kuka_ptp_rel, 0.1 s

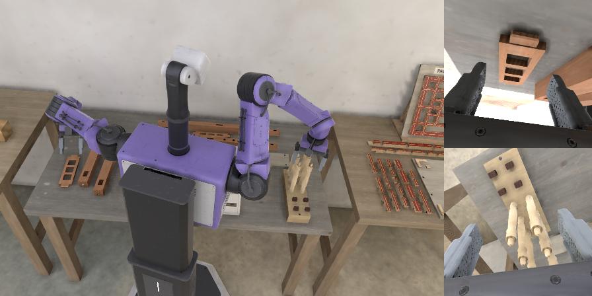R joints 160 -15 -40 126 47 -60 -40, 353 -414 279, 0 0 -100, 0 100 0, 94. L joints 97 73 33 57 81 114 -45, 270 625 55, -63 -23 -74, 35 -94 0, 76. Torso joints 720. Base. Camera -693 -307 1276, 70 16 -69, 29 -96 7

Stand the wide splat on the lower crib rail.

L: PTP_REL {A1 0.15, A2 0.26, A3 -0.04, A4 0.35, A5 -0.13, A6 -0.14, A7 0.21}
